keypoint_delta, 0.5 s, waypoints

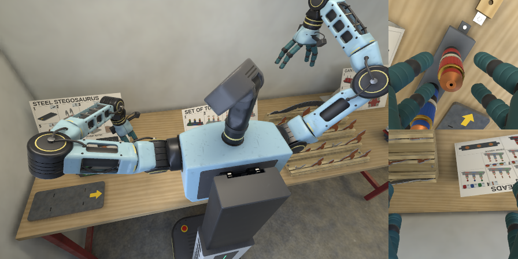R 419 390 740, 0 100 0, -98 0 -20, 112, tips 19 -66 131, 19 66 131, -19 66 131, -19 -66 131. L -268 736 598, 8 99 6, 66 -1 -75, 38, tips 19 27 131, 19 -27 131, -19 -28 131, -19 28 131. Base. Camera 922, 3 74 68, 100 -5 0

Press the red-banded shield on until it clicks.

R499500499500499501500499501 L509500509480501487480500486t500500500i500500500m500500500r500500500 B500500500
